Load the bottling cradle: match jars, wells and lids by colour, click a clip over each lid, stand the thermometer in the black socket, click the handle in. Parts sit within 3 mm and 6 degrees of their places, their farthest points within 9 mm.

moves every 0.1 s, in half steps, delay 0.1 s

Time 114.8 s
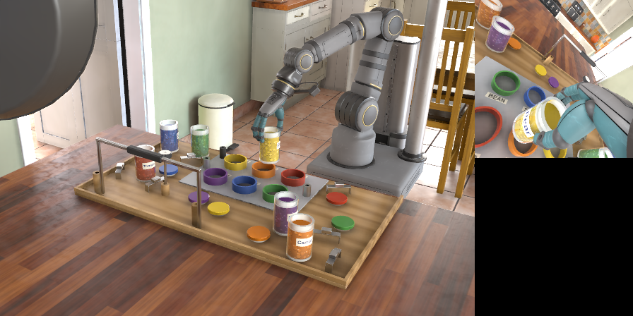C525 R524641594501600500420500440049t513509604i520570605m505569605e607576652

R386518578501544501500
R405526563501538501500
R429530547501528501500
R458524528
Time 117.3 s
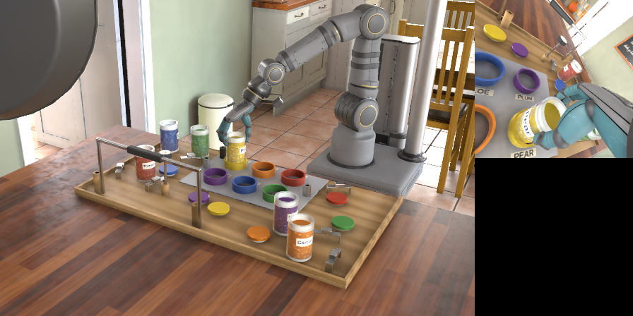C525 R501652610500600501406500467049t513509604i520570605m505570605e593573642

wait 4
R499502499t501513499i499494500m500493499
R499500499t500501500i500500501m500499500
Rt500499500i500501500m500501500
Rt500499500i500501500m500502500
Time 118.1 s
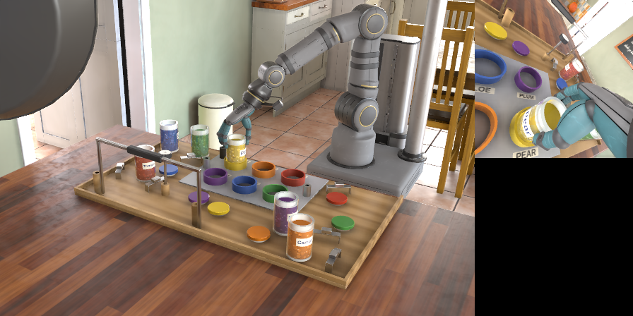C525 R501654610500600501406500467050t513508604i520571605m505570605e593573642

Rt500499500i500502500m500502500
R497496500t500498500i500503500m500503500
R497476500t500492500i500508500m500508500
R494452503500502500500
R478424515500510500500t500495500i500504500
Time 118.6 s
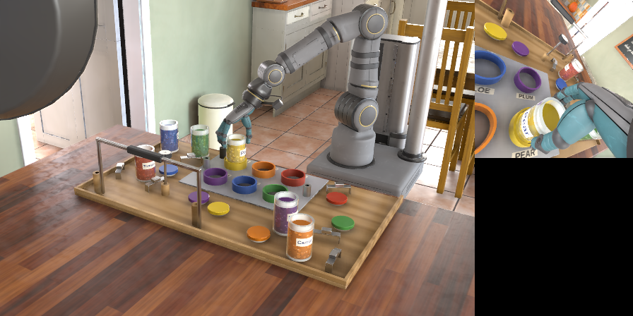C525 R501652610500600501406500467064t513501605i520578606m505577605e593573642

R458414531500522500500
R427430554500532500500t499500500
R405462571500536500500
R392496583499538501500t500501500
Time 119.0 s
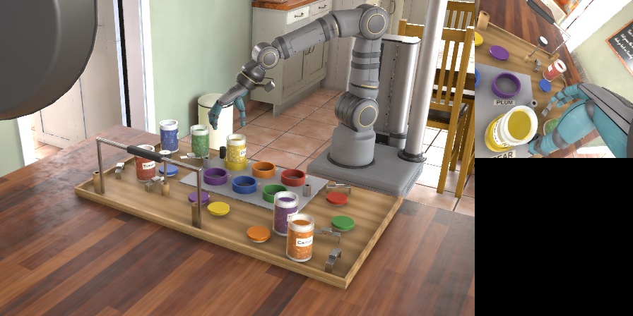C525 R494640615500600501402500478069t513498605i520580606m505579605e593573642

R392518583499538501500t500501500
R409530570499532501500
R431534552500524500500
R458528531
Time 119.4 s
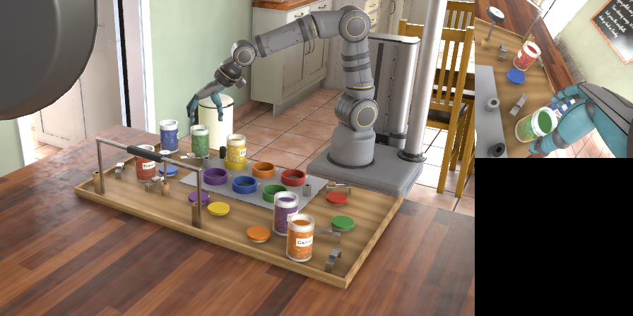C525 R479641627500600500400500496068t513499605i520580606m505579605e581574637

R480516516
hold
hold
hold
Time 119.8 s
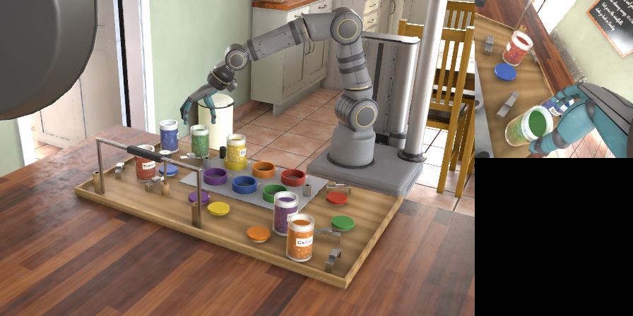C525 R474645631501600500400501501068t513499605i520580606m505579605e575575636

hold
R500522497
R500544497t500502500i500498500m500497500
R500558497t500503500i499500500m500498500
R499556499t500511501i499496501m500495500
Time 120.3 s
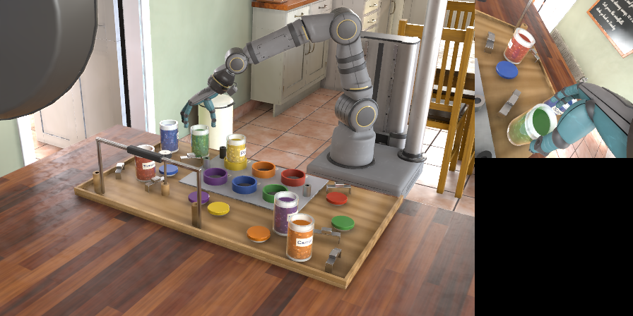C525 R474647631500600500400500501067t513500605i520579606m505579605e575575636

R500538500t500501500i499500500m500499500
R500520500t500508500i500496500m500495500
Rt501515499i500492500m500492499
Rt500499499i501501499m500498500
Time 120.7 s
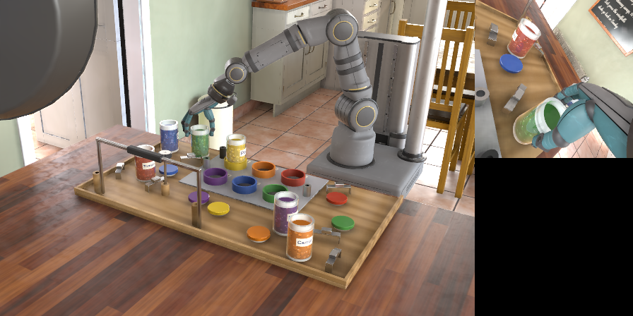C525 R475655631500600500400500501055t513507605i520576606m505574605e572576635

Rt500494499i500502499
Rt500507499i500498500m500495500
Rt501519498i499491500m500490499
Rt501526496i499488500m500487498
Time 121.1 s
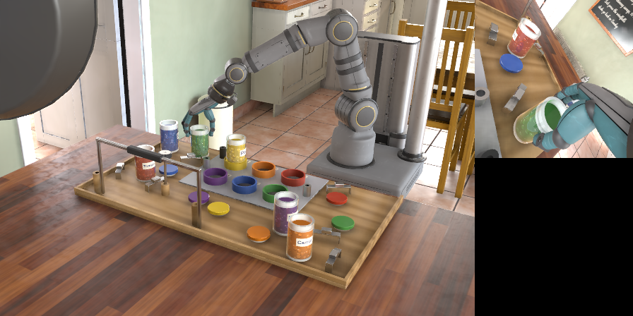C525 R475655631500600500400500501052t513509604i520574605m505572605e572576635

hold
R499496499t501525495i499488499m500485497
R500478497500498500500
R502454496500494500500
R508420488499484501500
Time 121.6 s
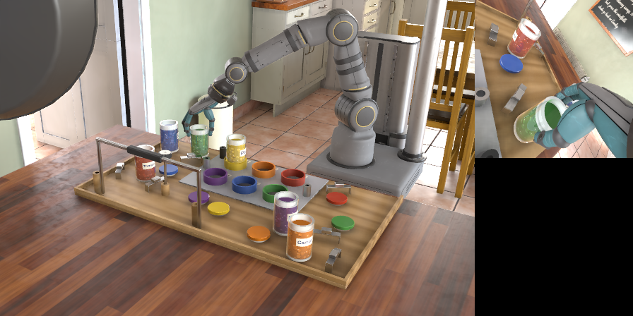C525 R475654631501600500400501501049t513510605i520572605m505571605e572576635

R517394477499476501500
R531384457500470500500
R548390440500468500500
R561410419500468500500
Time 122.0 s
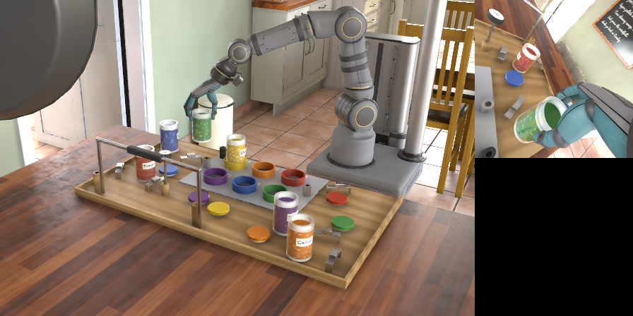C525 R478638626500600500401500488049t513510605i520572605m505571605e578574637

R572430407500468500500
R579454397500466500500
R584472393500466500500
R584486390500468500500
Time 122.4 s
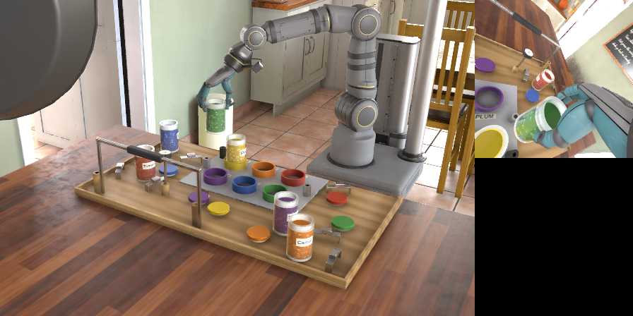C525 R489627612500600500404500470049t513510605i520572605m505571605e588573639

R585496389499468499500
R585506389499468499500
R585512389499466499500e527502502
R584518390500466500500
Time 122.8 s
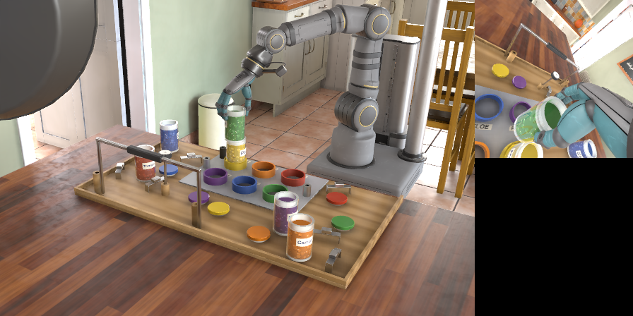C525 R503627594500600500411500454049t513510605i520572605m505571605e595573642

R584524390501466499500
R581532393500468500500
R581542396499468499500
R573558405499468499500
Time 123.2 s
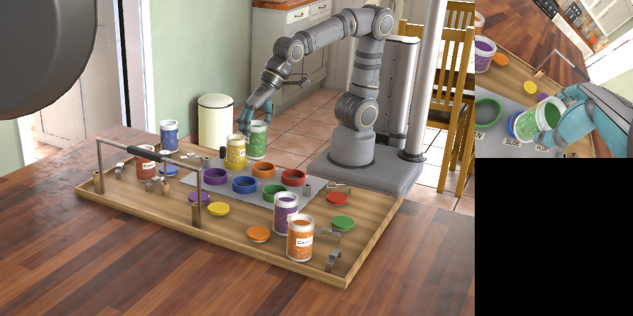C525 R516631577500600500421500438049t513510605i520572605m505571605e597573641

R564570416499468499500
R545574440500474500500
R528568463500482500500
R512546483500490500500
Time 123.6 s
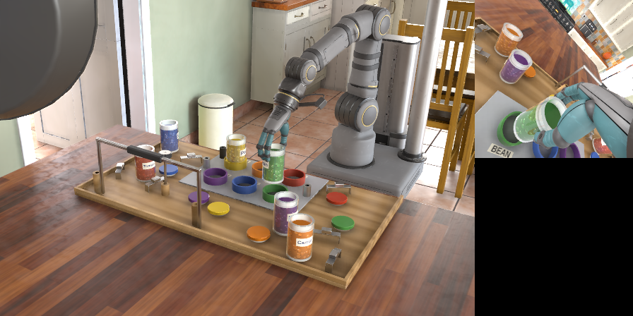C525 R526642564500600500432500426049t513510605i520572605m505571605e595573639

hold
hold
hold
hold
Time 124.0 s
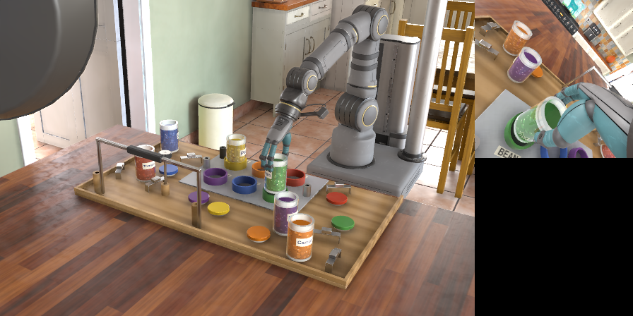C525 R527647563500600500435500424049t513510605i520572605m505571605e593573638

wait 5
R500496503
R501496507
R501498507
R501502504
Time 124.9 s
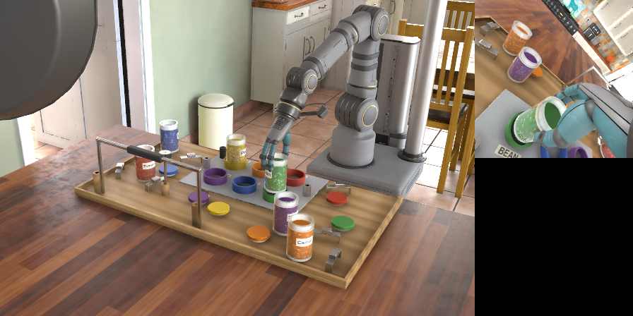C525 R527647563500600500434500424049t513510605i520572605m505571605e593573638

R499508501
R499512499
R499522499
R499528499
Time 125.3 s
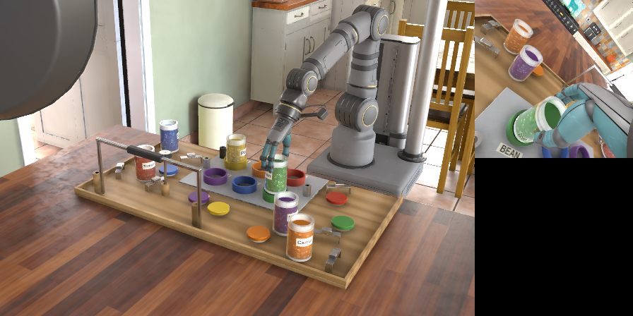C525 R527648564500600500434500424049t513510605i520572605m505571605e593573638

R500530500
R499526501
hold
hold
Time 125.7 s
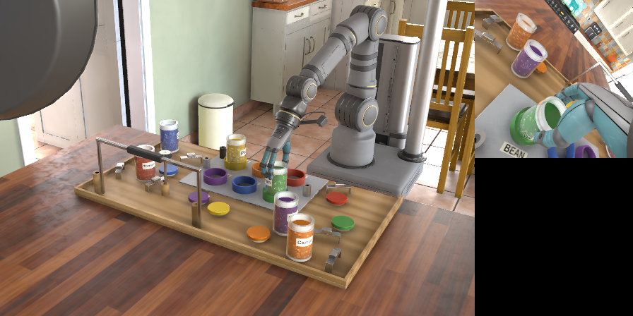C525 R527653564500600500434500424049t513510605i520572605m505571605e591573637

hold
R500500500
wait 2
Rt500513498i500494500m500492499
Rt500499500i500499500m500499500
Ri500501500m500501500
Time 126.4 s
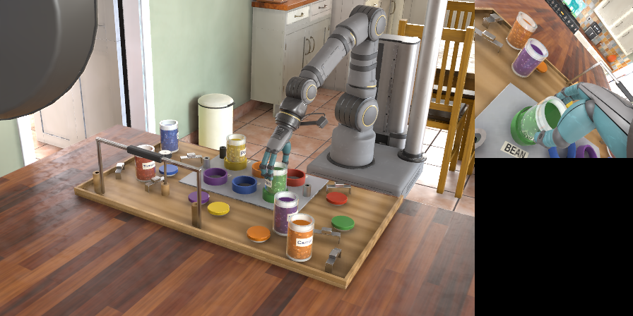C525 R527653564500600500434500424049t513510605i520572605m505571605e591573637

Rt500499500i500502500m500502500
Rt500499500i500502500m500502500
R499496499t500498500i500503500m500503500
R499480499t500491500i500508500m500508500
R499460496i500507500m500507500
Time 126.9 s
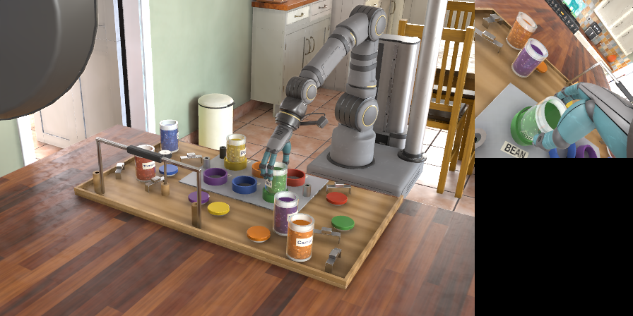C525 R527653564500600500434500424057t513506605i520576605m505575605e591573637

R499438479500496500500i500503500m500503500
R502428455500492500500i500499500
R505436422500488500500
R507452396500486500500i500499500
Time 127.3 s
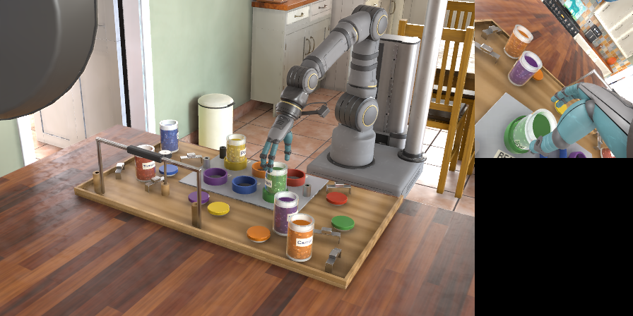C525 R527644560500600500436500423069t513499605i520581605m505580605e592573638

R508472379500484500500
R508486373500484500500
R509500374499484499500
R509514383497486500500
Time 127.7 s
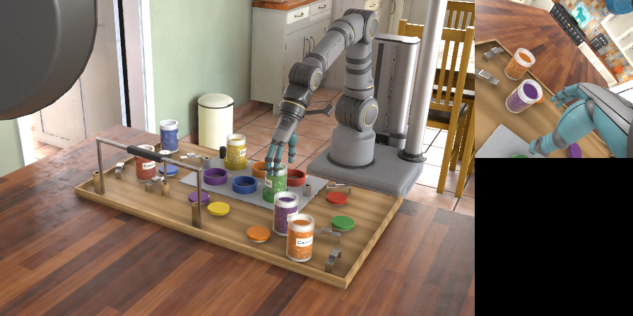C525 R529639542500600501443501418069t513499604i520580605m505580605e584574630

R506528410497488500500
R505536438499492501500
R503530468
hold
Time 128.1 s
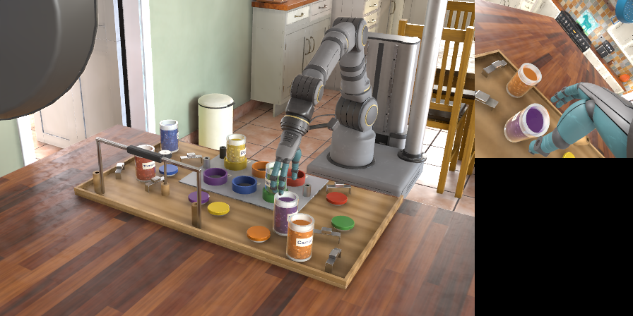C525 R530643527500600500448500414069t513499604i520580605m505580605e576577620

hold
hold
hold
R499522501
R499544501t500503500i500498500m500498500
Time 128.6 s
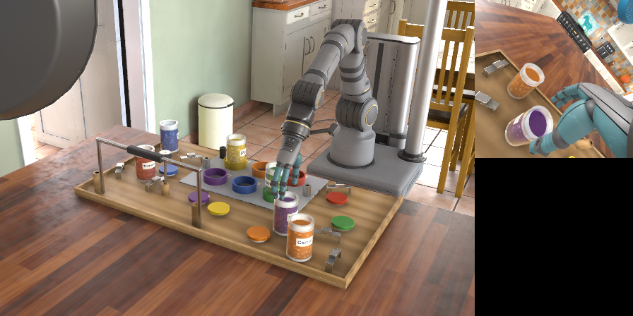C525 R530645526500600500449500414069t513499604i520580605m505580605e575578618

R499558501t500504500i500499500
R497556500t500512501i499495501m500495500
R499538501t500502500i500499500m500499500
Rt500509500i500495500m500495500
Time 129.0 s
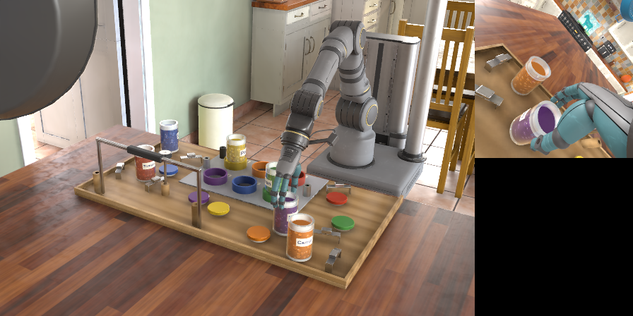C525 R530652526500600500449500414061t513504605i520578606m505578605e574579617

R500508500t500496499i500500499m500500499
Rt500498500m500498500
Ri500496500m500495500
Rt500499500m500495500
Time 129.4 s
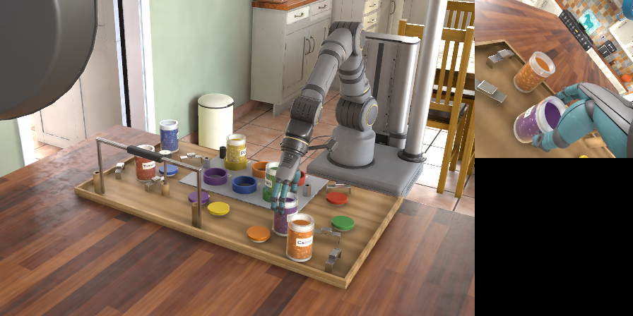C525 R530655526500600500449500414057t513506605i520575605m505575605e573580616

Rt500499500i500495500m501500500
Ri500495500m500502500
Rt500499500i500499500
Rt500508500i500497500m500494500
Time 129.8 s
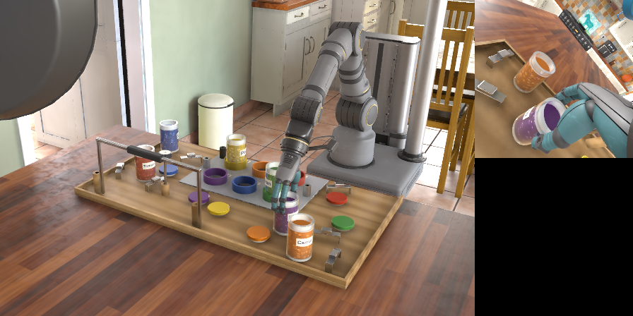C525 R530655526500600500449500414055t513504605i520570605m506573605e573580616

Rt501519499i499493500m500489499
R497496503t501525497i499488499m500487498
R491480511500502500500
R482464525500506500500t501525496i499486498m499487497
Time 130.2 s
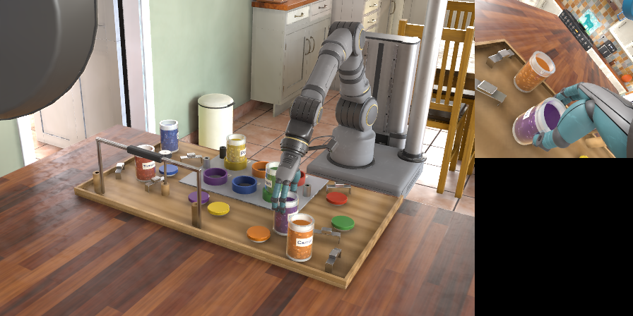C525 R530655527500600500449500414050t513507605i520569606m506569605e573580616

R463452551500514500500
R444448578500520500500m500487497
R428456599500524500500t502525496
R422462610500528500500
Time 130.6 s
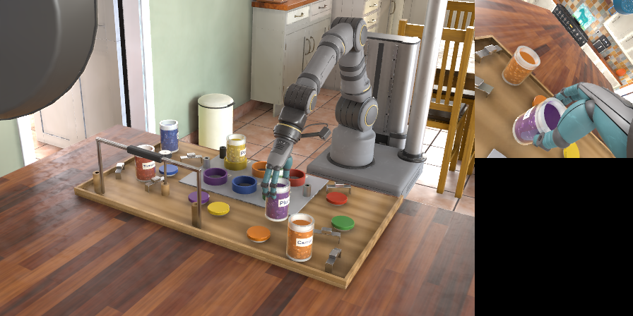C525 R524648535500600500442500418049t512507605i520569605m505569605e575577620

R419472616500528500500
R417476617500530500500
R417482617500528500500
R417484617500528500500
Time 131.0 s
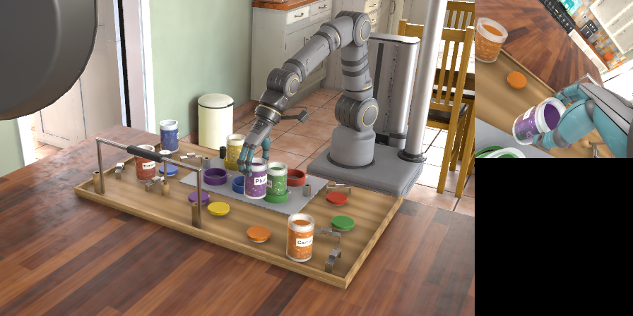C525 R511644553500600500430500428049t513507605i520569605m505569605e579575628

R416488618501528499500
R416490618501530499500
R417498617501530499500
R422506610500528500500
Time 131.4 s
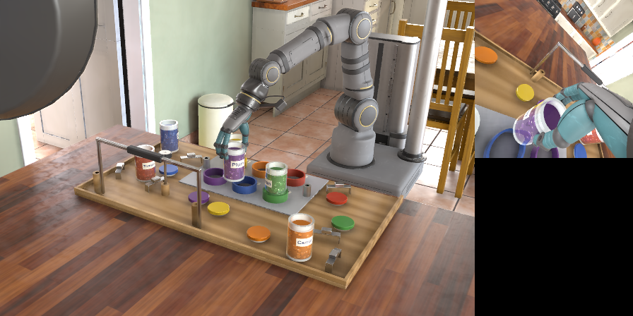C525 R498642571500600500420500440049t513507605i520569605m505569605e580574632

R437518591500522500500
R454528565501516501500
R474524537
hold
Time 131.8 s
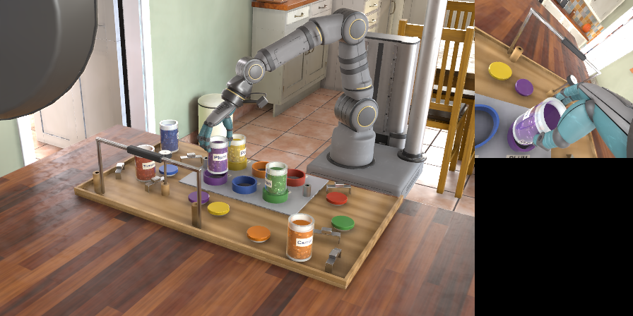C525 R488645585500600500413500450049t513507605i520569605m505569605e577575633

R495504507500502500500
R499500501
hold
hold
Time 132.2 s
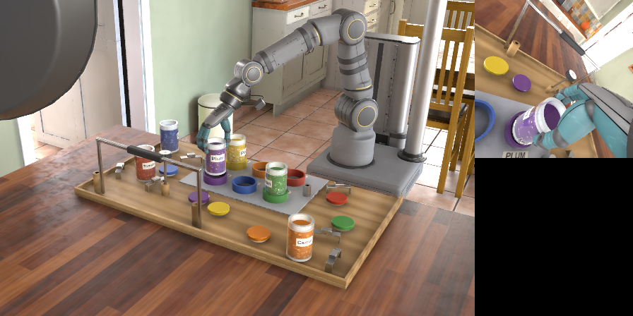C525 R487647587500600500413500451049t513507605i520569605m505569605e577575633

R499500499
R497502497
R497506497
R499512496
R500520497
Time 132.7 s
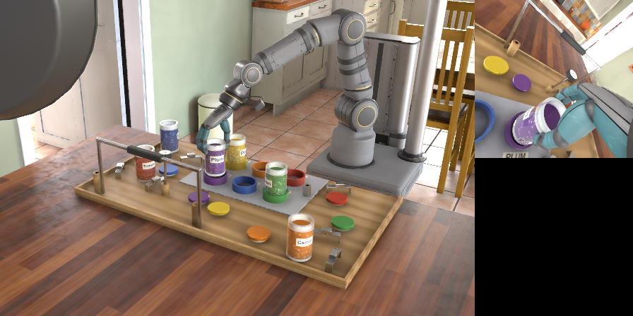C525 R487648587500600500413500451049t513507605i520569605m505569605e576575632

R500528500
R500530500
R500526500
R500516500
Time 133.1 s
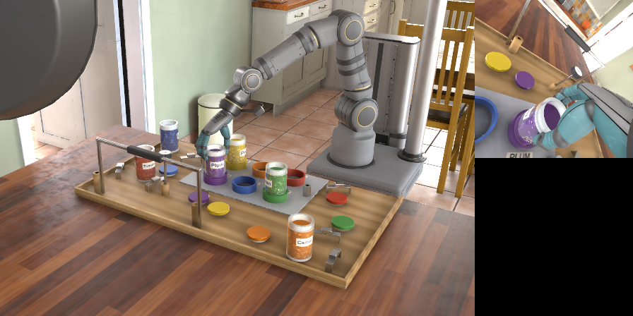C525 R487652586500600500413500451049t513507605i520569605m505569605e575575632

hold
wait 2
Rt502519498i499489499m500491498
Rt501506500i499496500m500497500
Rt500499500i500501500m500501500
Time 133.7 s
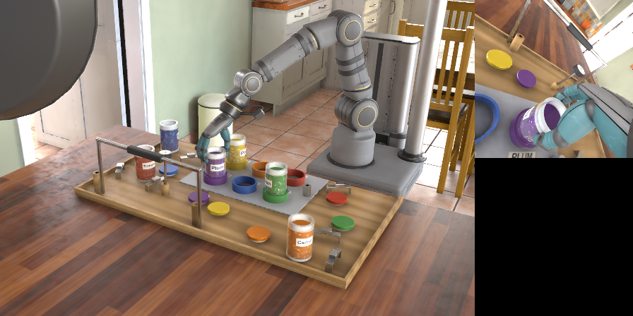C525 R487653586500600500413500451049t513507605i520569605m505569605e574575631

Ri500501500
Rt500499500i500502500m500502500
R499496499t500499500i500503500m500503500
R499480499t500495500i500507500m500507500
R496456498t500493500i500508500m500508500
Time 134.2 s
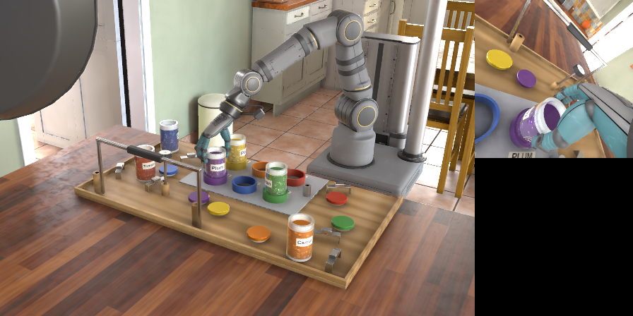C525 R487653587500600500413500451055t513504605i520571606m505571605e574575631

R484426501500502500500t500495500
R466410504500506500500t500499500
R432420506500510500500
R402442509500512500500
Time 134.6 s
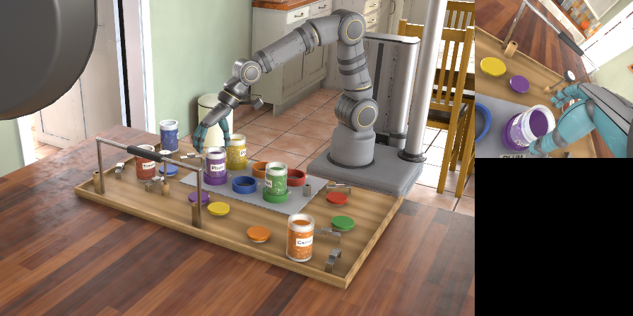C525 R485644587500600500412500452068t513498605i520579606m505579605e575575632

R376470511500512500500
R368490513500512500500e395550477
R365500513500512500500
R365506513500512503500
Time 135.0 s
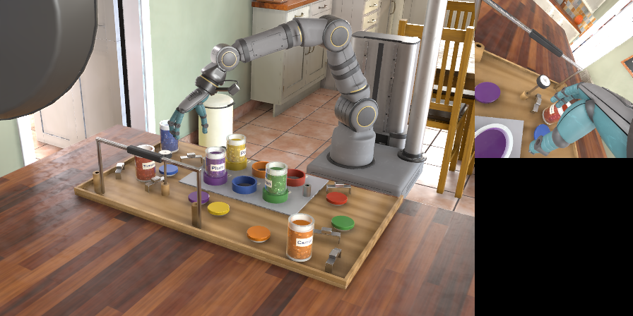C525 R471637588501600500410501457068t513499605i520579606m505579605e563580628

R366516512500512503500
R375526512500512503500
R405540509499510501500
R437546506
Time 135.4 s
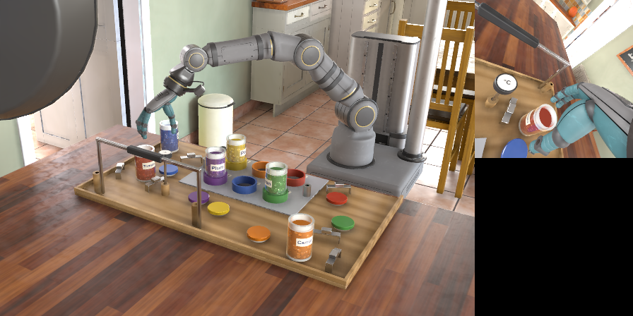C525 R447639590501600500407501464068t513499605i520579606m505579605e545594625

R467534503500504503500
hold
hold
hold
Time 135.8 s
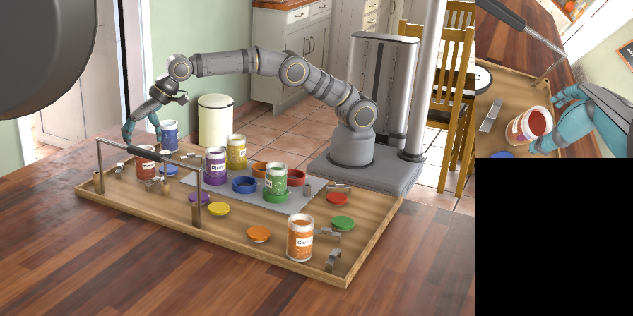C525 R439645591500600500406500467068t513499605i520579606m505579605e538603624

hold
R501500499
hold
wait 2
R500522500
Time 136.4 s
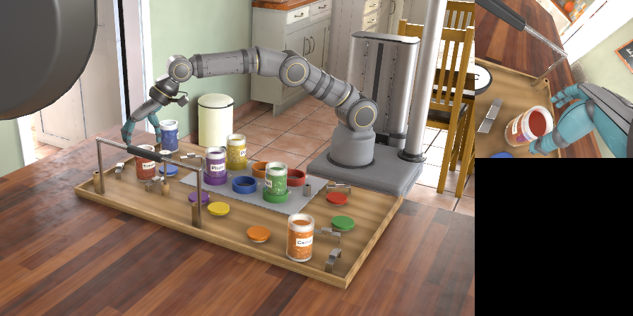C525 R439645591500600500406500467068t513499605i520579606m505579605e538602624

R500544500t500501500i500498500m500497500
R500558500i499500500m500499500
R501554499t500509501i499496501m500495500
R501538499t500502500i500498500m500499500
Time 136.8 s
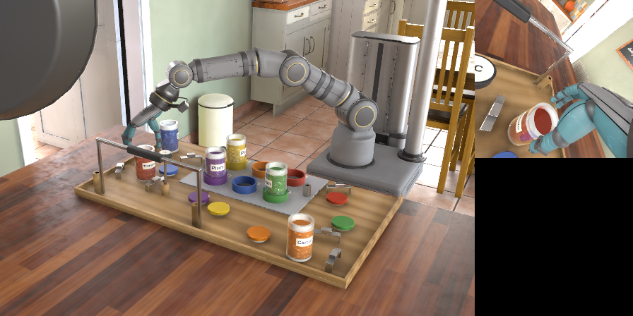C525 R439650591500600500406500467066t513500605i520578606m505578605e538602624

Rt500506500i500496500m500496499
Rt500497499i500502499m500501500
Rt500500499i500501500m500498500
Rt500509500i500495500m500493500
